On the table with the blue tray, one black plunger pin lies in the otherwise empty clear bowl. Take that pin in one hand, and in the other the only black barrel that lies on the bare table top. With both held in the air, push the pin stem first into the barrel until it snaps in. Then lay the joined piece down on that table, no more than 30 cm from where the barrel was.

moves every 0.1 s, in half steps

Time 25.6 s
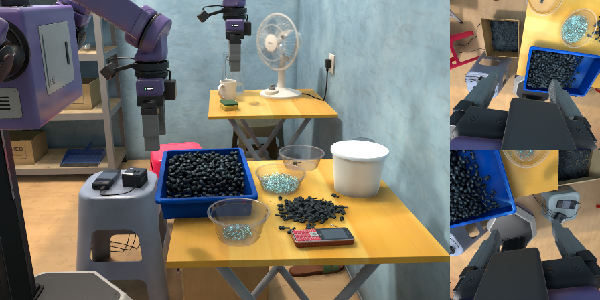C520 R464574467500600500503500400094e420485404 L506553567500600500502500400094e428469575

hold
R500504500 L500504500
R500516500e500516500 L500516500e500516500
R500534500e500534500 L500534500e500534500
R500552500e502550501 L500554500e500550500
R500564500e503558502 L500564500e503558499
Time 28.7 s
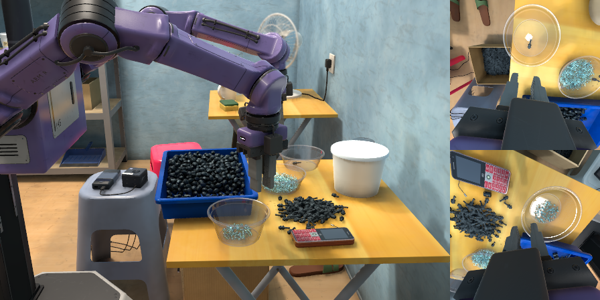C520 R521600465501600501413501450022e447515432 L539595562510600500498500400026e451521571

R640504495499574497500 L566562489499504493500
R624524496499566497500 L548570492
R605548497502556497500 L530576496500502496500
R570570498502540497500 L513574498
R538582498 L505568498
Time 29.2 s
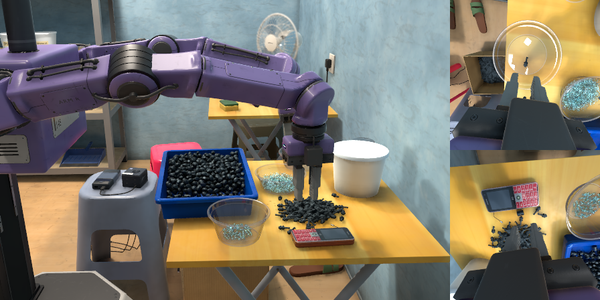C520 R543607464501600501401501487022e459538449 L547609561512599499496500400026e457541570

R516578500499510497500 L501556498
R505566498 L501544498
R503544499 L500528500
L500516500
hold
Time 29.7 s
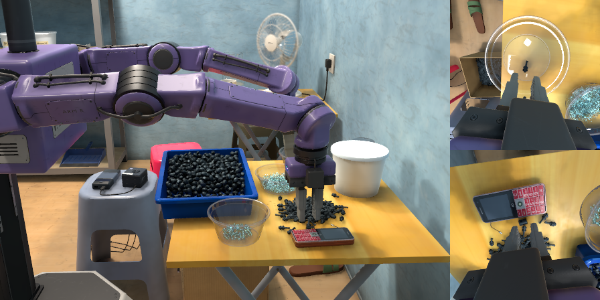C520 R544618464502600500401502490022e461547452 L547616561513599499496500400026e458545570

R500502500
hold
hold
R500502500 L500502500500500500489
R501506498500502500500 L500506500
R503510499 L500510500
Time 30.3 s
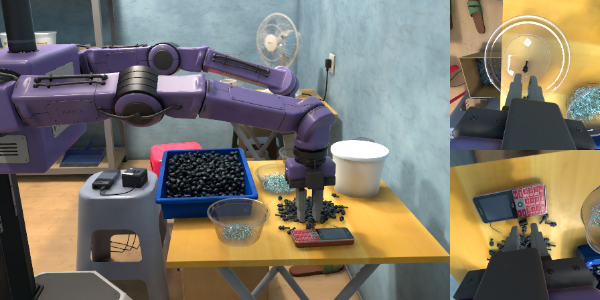C520 R544618464502600500400502490022e461548452 L547617561513599499496500400015e458546570

R503514499500504500500 L501512503500502500500
R503516499500504500500 L501514503
R503514499 L501514503
R503516499500504500500 L500514500
R504514500 L500512500
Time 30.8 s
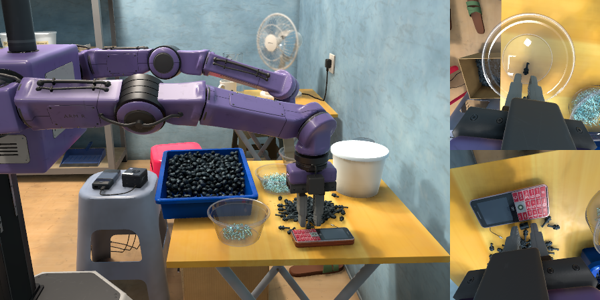C520 R544621464502600500400502493022e461552454 L547620562513599499495500400015e458548570

R502516501 L500512500
R500512500 L500510500
L500508500
L500508500
L500506500
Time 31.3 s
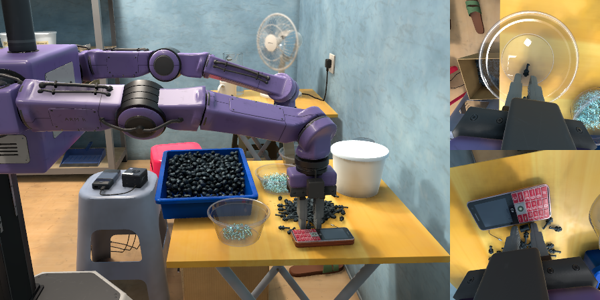C520 R545623464502600500400502493022e461555455 L547622562513599499495500400015e458550570

L500508500
L500508500
R500500500 L500508500
L500508500
L500508500
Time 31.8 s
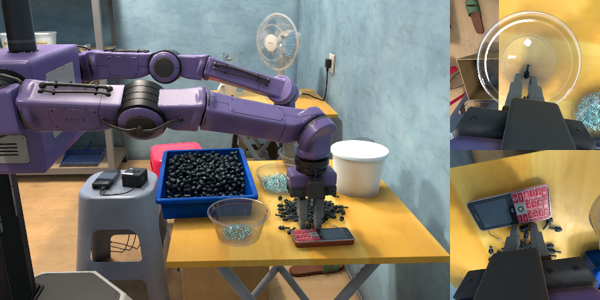C520 R545623464502600500400502493022e461555455 L547623562513599499495500400015e458551570

L500508500
L500500500
hold
hold
hold
hold
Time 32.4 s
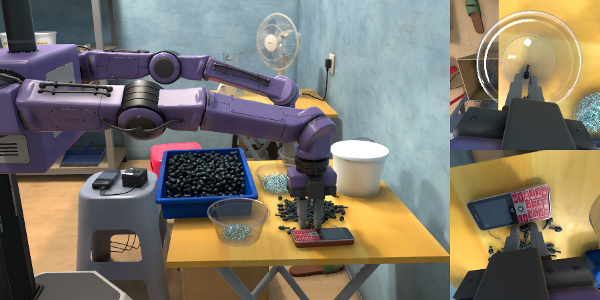C520 R545623464502600500400502493022e461555455 L547623562513599499495500400015e458552570

hold
R501496498
R500494496 L503500499
R500500496
R500508496
R499514497 L500500500
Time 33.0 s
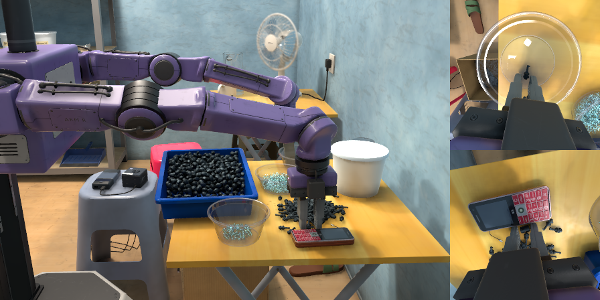C520 R545623463502600500400502493022e461555455 L547623562513599499495500400015e458553570

R500512500500500500478 L500500500500500500485
hold
hold
R499504502
R499500502 L500496500
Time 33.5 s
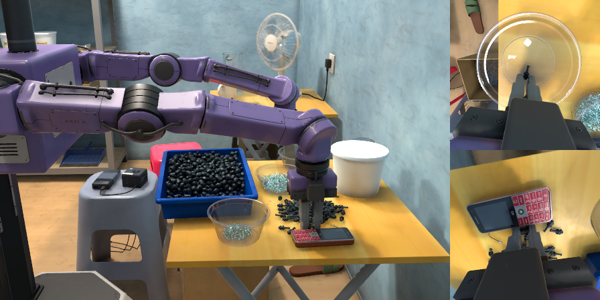C520 R545624463503600500400503493016e461557455 L547623561513599499495500400009e458553570

R499478502500498500500 L500482500
R500450500500492500500 L500462500
R497408498500470500500 L498436499
R488386498500448500500 L496416495497502501500
R467398498500428500500 L488414480491502504500
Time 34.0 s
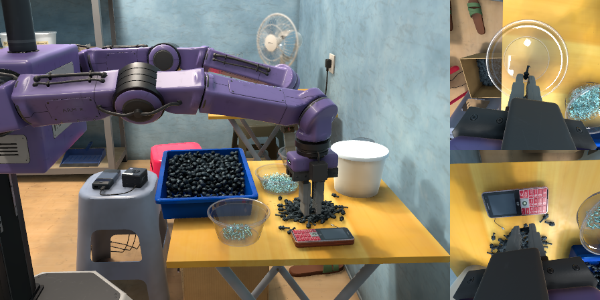C520 R544611463503600500403503476016e461546452 L547614561513599499495499400009e458546570

R443428496500420500500 L480422462484502507500
R418460495502414501500e456382411 L471436438476504510500
R401478493502408501500e448398405 L463448422470504513500
R391486494502404501500e442418403 L457454409466506516500
R387490494502402501500e441436408 L454458406462506518500
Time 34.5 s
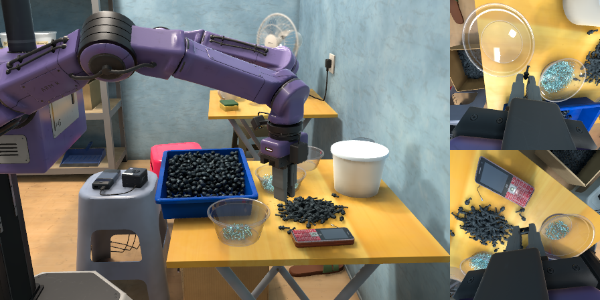C520 R528604462503600502433503426016e453523436 L541602548506598482493482402009e456536570

R386492496499402502500e440454410 L453460403462506518500
R387494494499402502500 L453460403461504517500
R389498493499402502500 L452460402461504517500
R395500492499400502500 L453458403461506517500
R396504493499400502500 L453458403461506517500
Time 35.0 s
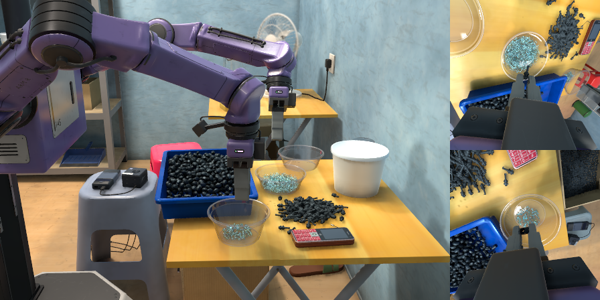C520 R506603460501600503494503400016e441516419 L532594529494590457493457410009e455531571

R399506492499402502500e450512426 L455458404461506517500
R399508492499402502500 L455456404461506517500
R400506490499402502500 L455454404461506517500
R400510490499402502500 L452454405461506517500
R402514491499402502500e453534437 L454456406462504518500
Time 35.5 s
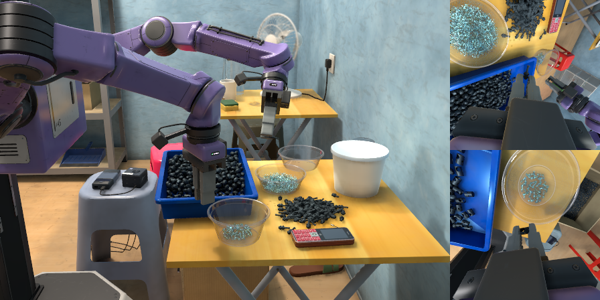C520 R487604458499600502557502418016e431518405 L524586510483575436496434425009e455531571

R419542494499410502500 L457458412463504516500
R442580493499422502500 L463462422469504515500
R468600496499444502500 L471470438473504512500
R483600497499466502500 L478478453479502509500
R494576499500484500500e521534500 L485486469485502506500
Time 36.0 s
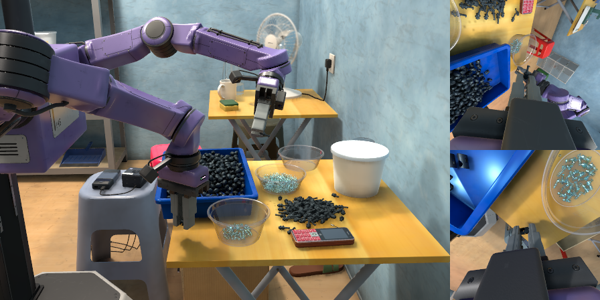C520 R477619457497600501587503450016e430527399 L517579496475559423501421439009e455531571

R497552501
R500532500501498498500
R500516500501498498514
R500508500
R500504500500500500500
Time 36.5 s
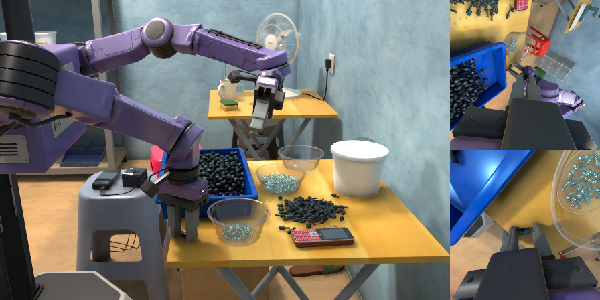C520 R477625457498600501588502452030e432530399 L517578495474557422501420440009e455532571

hold
R500500500
R500500500500518500500
R503500499500542500500
R504500500498576499500e502484508
R507498499498604499500
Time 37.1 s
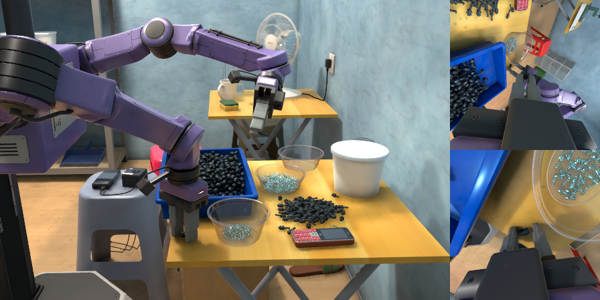C520 R477625457498600501573502432030e432529400 L517578495474557422501420440009e455532571

R507498499498628499500
R507496499498642499500e506460526
R507496499497646501500
R507496499497642501500e508458534
R507498499498624499500
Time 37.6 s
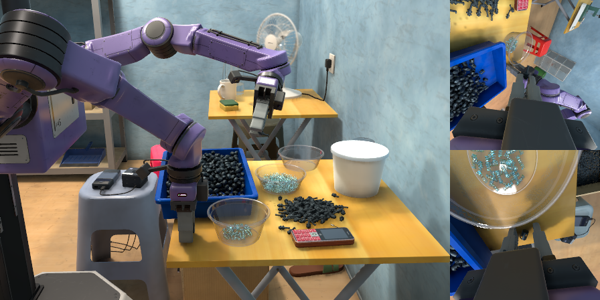C520 R479624457499600501488501401030e433521405 L517578495474557422501420440009e455532571

R505498498498600499500
R505498498498568499500
R503498499500538500500
hold
R500500500500506500500
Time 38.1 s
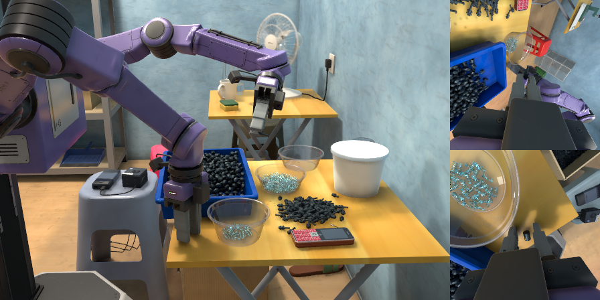C520 R480624457500600500452500412030e434517410 L517578495474557422501420440009e455532571

hold
hold
R501504498500496500500e499508493
R499506497500492500500e500512491
R499506497
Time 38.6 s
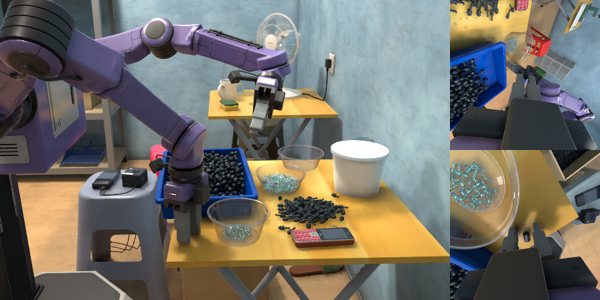C520 R480624457500600500454500411030e434517409 L517578495475557422501420440009e455532571

hold
hold
hold
R500500500500500500470
hold
hold
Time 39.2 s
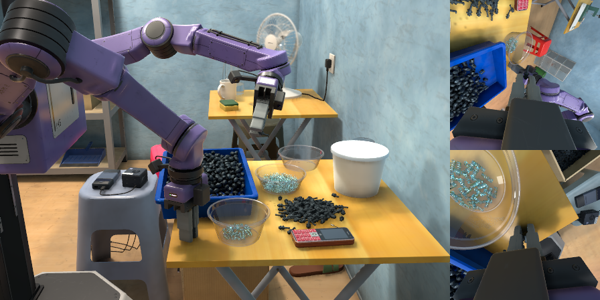C520 R480625457500600500455500411011e434518409 L517578495475557422501420440009e455532571

hold
R500496500 L498500499
R500476500 L497502496
R502448501 L496506491
R513416505504500500500e465476485 L494510485
R527396513511500501500e466480483 L493514480
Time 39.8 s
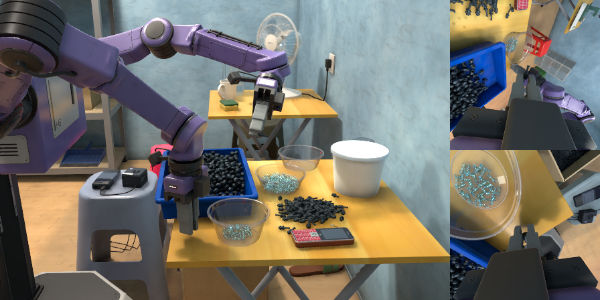C520 R480619457500600500455500411011e431515408 L516579494474557422501420440009e455532570

R559400526522500501500e484498487 L492516477
R588416540531500501500e511516497 L492518477
R613436552540500502500e537536507 L492518477
R626450557545502502500e553546516 L492518477
R632456560548502499500e563554523 L492516477
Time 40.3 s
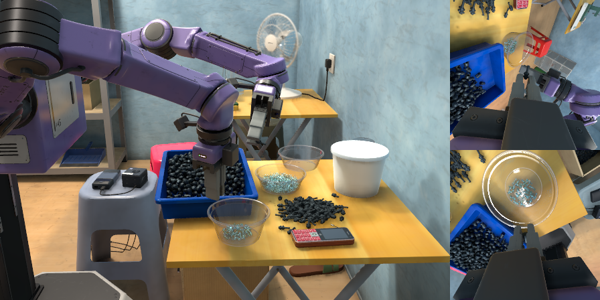C520 R496602464498598520454517413011e434518408 L515583489475557422501420440009e455533568

R633458561548502499500e567560532 L493514480
R634458559549502498500 L494512485
R632458560548502499500 L497508489
R618460554544502499500 L498506495
R598464550538502498500
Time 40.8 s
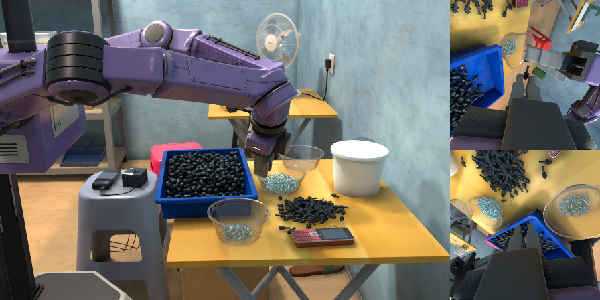C520 R520595475497588547453541422011e447530417 L514585486475558422501420440009e455534566

R556472540527502497500
R515478531517502498500
R494486519
L498498499
hold
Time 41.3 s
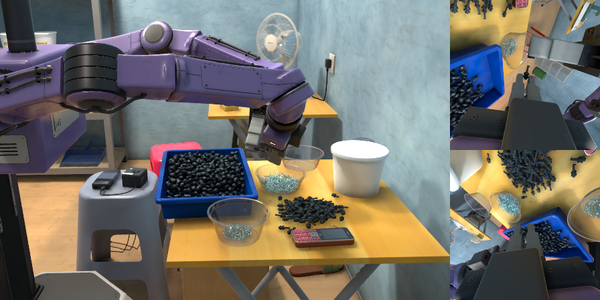C520 R527589482499580560453552429011e450533421 L514585486475557422501420440009e455534566

hold
hold
hold
L505502498
R501502503498500499500 L512504495
L516506493
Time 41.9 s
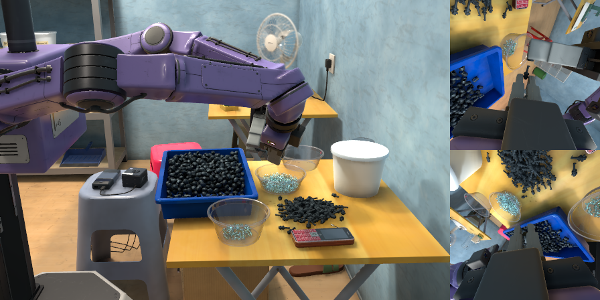C520 R527590482499580560453552429011e450533421 L515585486474558422501420440009e455535566

L519506490
R500500500 L521506491
L519506490
R499496497 L516504493
R500494496 L510504494
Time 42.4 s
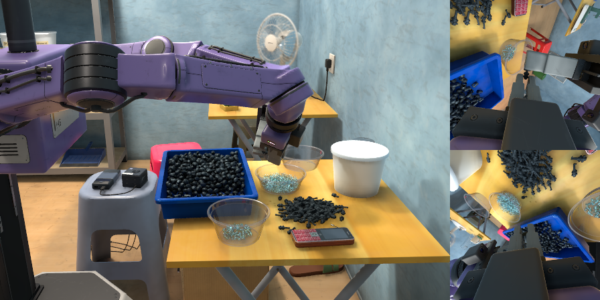C520 R527590482499580559453552429011e450533421 L518586484474557422501420440009e456543560

R500496500 L508502498
R502500505
R500508509
R498510508 L503500499
R497504498 L503502499
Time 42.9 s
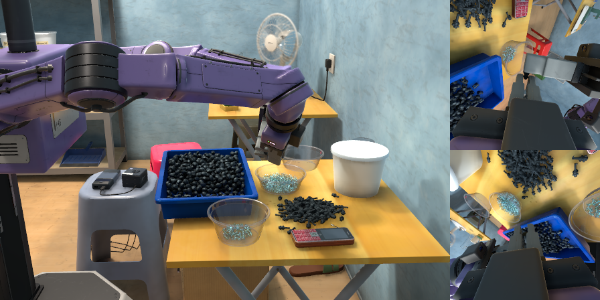C520 R528590483499580559453552429011e450533421 L519587484474558422501420440009e456546558

R496498491
R498492492 L502498497
R501490498
R502496505 L504500500
R501502510
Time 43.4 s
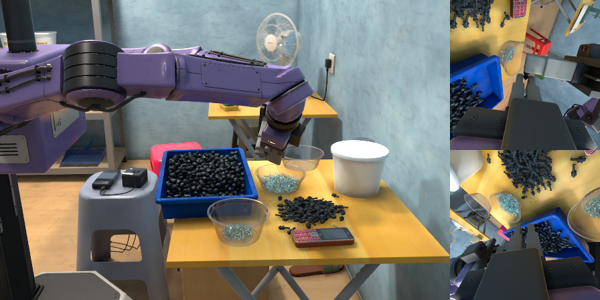C520 R528589482499581559453552429011e450532421 L519587484474557422501420441009e456548557

R498508508
R496508503 L503502499
R495500497
R495492493
R497490496 L505498498
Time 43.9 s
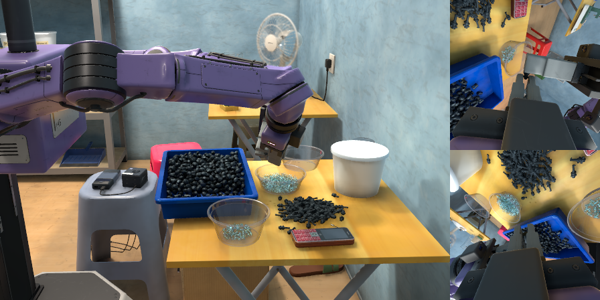C520 R528590482499580559453552429011e450532421 L519587483474557422501420441009e455550556

R499492502 L504500500500498500500e495524484
R500496504 Le495524484
R497500505502498501500
L503504502e496510495
hold
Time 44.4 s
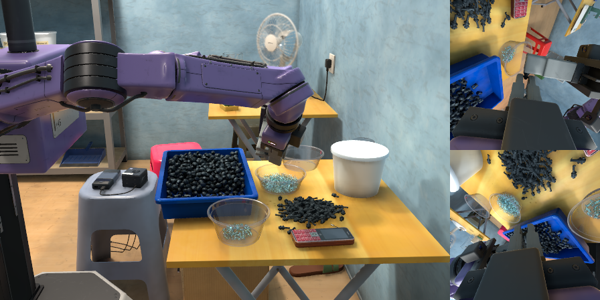C520 R528590482499581559453552429011e450532421 L520587483474557422501420440009e455552554

hold
R496498503
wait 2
R498502503
R500504504
R497502501
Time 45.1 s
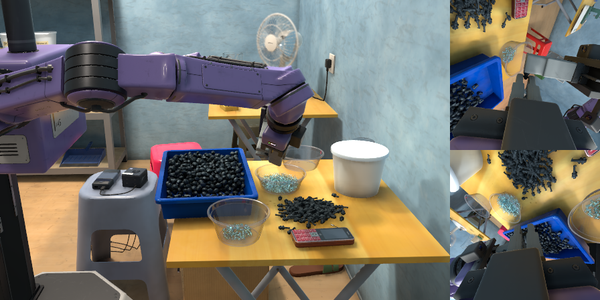C520 R528590482499580560453552429011e450533421 L520587484474557422501420440009e455553554

R497498496
R496492495
R497490496
R498494503
R500498509
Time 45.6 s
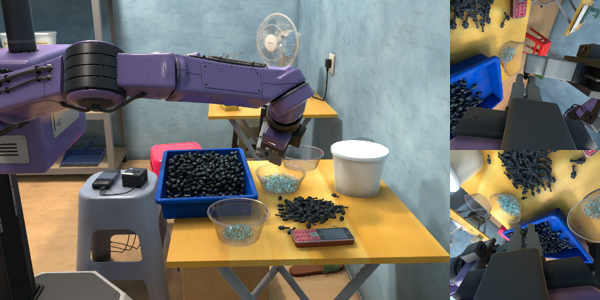C520 R528590482499580559453552429011e450532421 L520587483474557422501419441009e455553553

R497502510 L503502502
R492504507
R488500505
R486494504e495502488
R485492506
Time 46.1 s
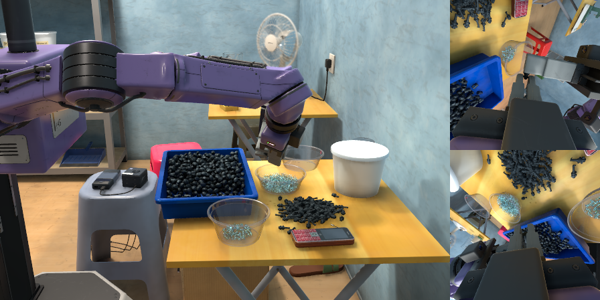C520 R527590482500581559453552429011e450532420 L519587483473557423501420440009e455553553

R486492508
R486494508
R489494508
R494498506
R501500503
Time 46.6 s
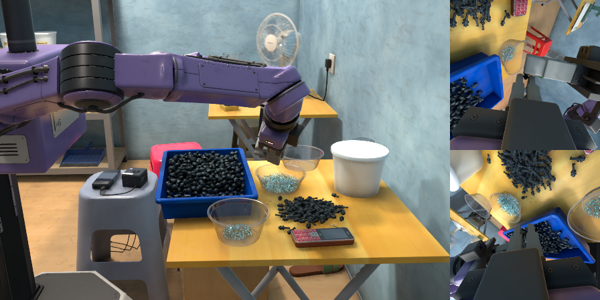C520 R527590482500581559453552429011e449532419 L519587483473557423501420440009e455553554

R507502499
R511502497
R508502498
hold
hold
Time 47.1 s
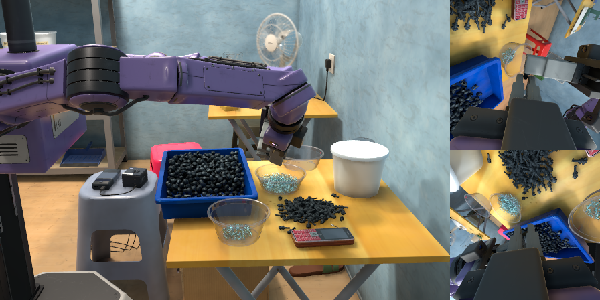C520 R528590482498580560453552429011e451534421 L520587483475557422502420440009e455553553

hold
L500500500500500500500
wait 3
R499500497 L499498502500500500515
R501500498
R514504492 L494490510
R530508487 L486484522
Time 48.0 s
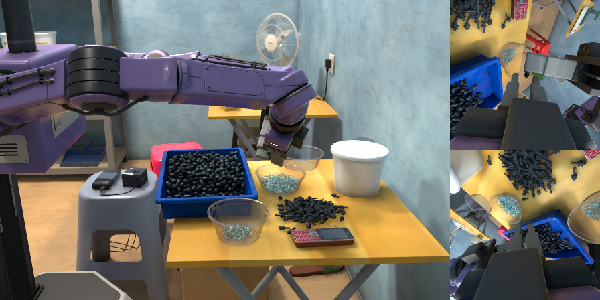C520 R529590481499580560453552429011e451534421 L520587484475557422502420440024e455552554

R521514475494498499500 L484470541
R481516464480492496500 L488456562
R432514453467488493500 L498446574
R394508448458484493500 L503444573500502500500
R372504450455482495500e427430434 L506452563
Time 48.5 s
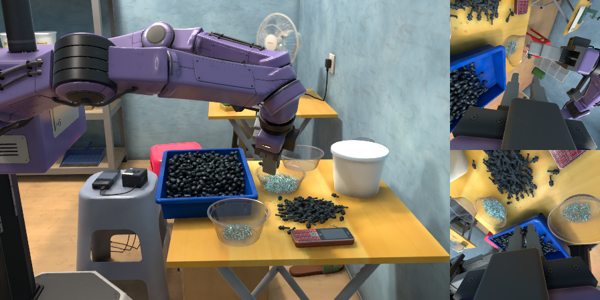C520 R521593474499589546460541418011e448530418 L519578495475557422502420440024e456535569

R365504450455482495500 L506462551
R363504451454480497500 L506474538
R361502450454482497500
R361502450452480496500e422446463
R362506448453482494500e424454467
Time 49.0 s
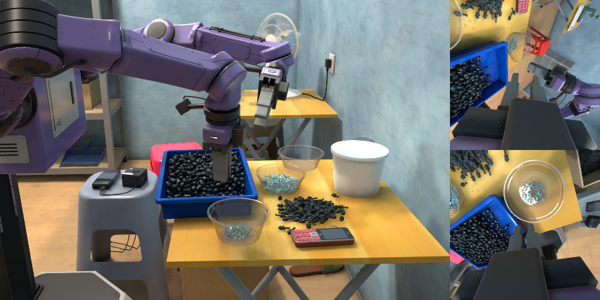C520 R495594464499599516472515405011e432517407 L520574501474557422501420440024e455533572

R379516453459484496500e438468475 L500498500
R416534467471488498500e467484486
R452554483e496502495
R481572494492498502500e517514503
R492582498e529522505
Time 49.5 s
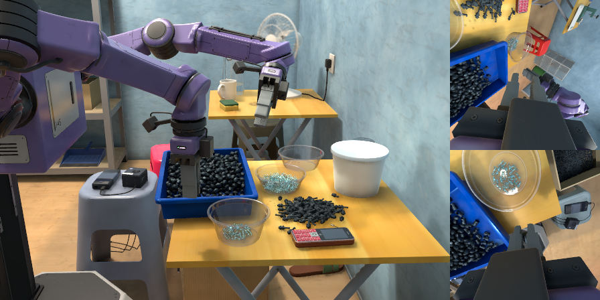C520 R482602458500600500478500402011e426514404 L520574501474557422501420440024e455533572

R498586499e532528504
R498584499
R500580500
R500572500
R500560500
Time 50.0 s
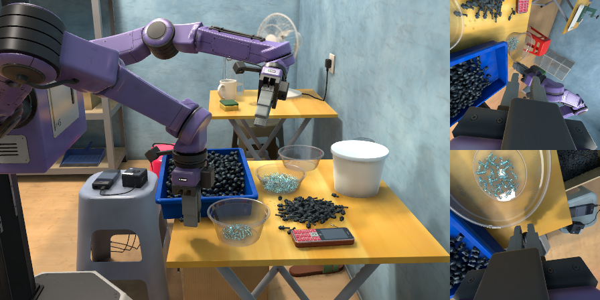C520 R482618458499600500478500403011e432519406 L520574501474557422501420440024e455532572

R500548500
R500534500
R500524500
R500516500e505512498
R500510500
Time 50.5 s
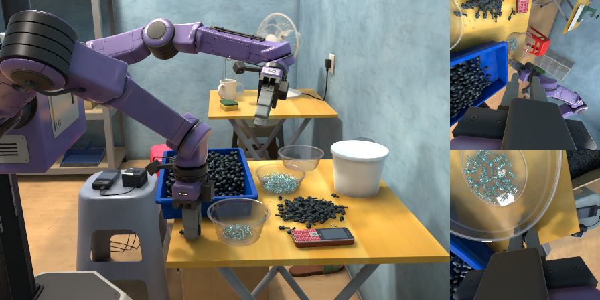C520 R482624458500600500478500402011e435522407 L520574501474557422501420440024e455533572

hold
R500502500500500500510
R499500502500500500507
hold
hold
R500494500
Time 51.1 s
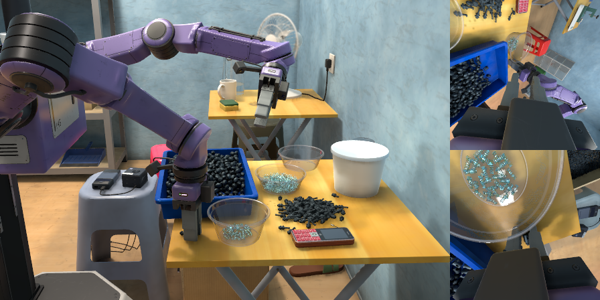C520 R482625458500600500478500403018e435522407 L520574501474557422501420440024e455533572

R500480500
R500458500
R500436500
R500416500e466472488
R498398499e458468486
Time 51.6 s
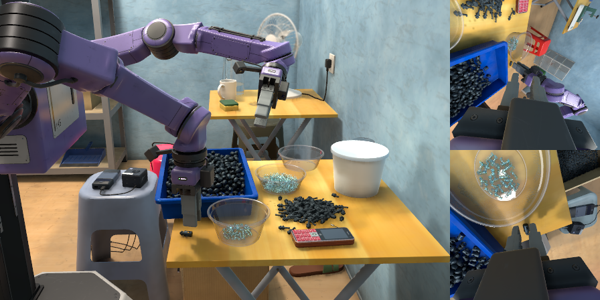C520 R482614458500600500478500403018e432519406 L520574501474557422501420440024e455533572

R498392499e458468488
R498404499
R499426502
hold
R500480500
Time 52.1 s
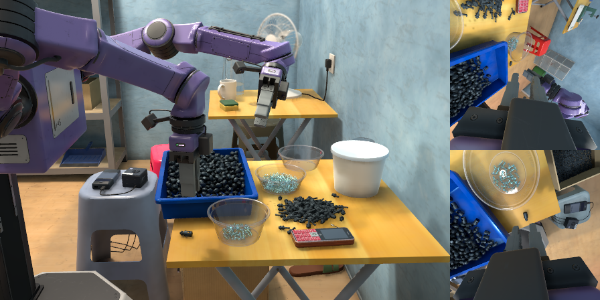C520 R481599458500600500478500402018e425514404 L520574501474557422501420440024e455533572

hold
R500498500 L500500500
hold
hold
hold
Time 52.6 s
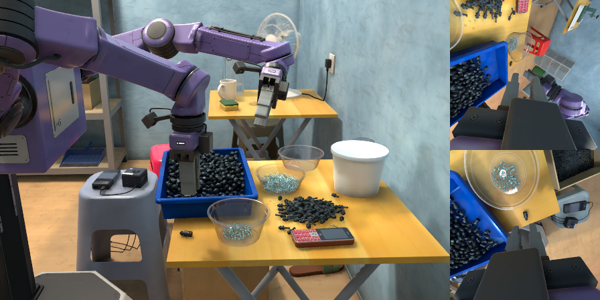C520 R482599458500600500478500402018e425513404 L520574501474557422501420440024e455533572

hold
hold
hold
hold
hold
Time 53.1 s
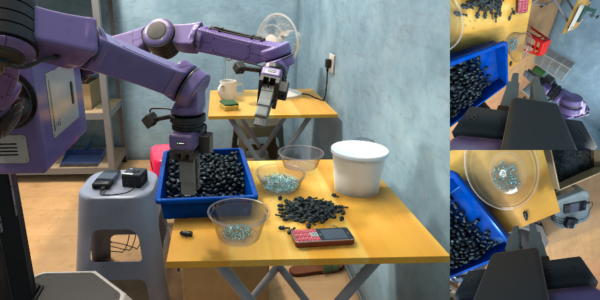C520 R482599458500600500478500402018e425513404 L520574501474557422501420440024e455533572

done
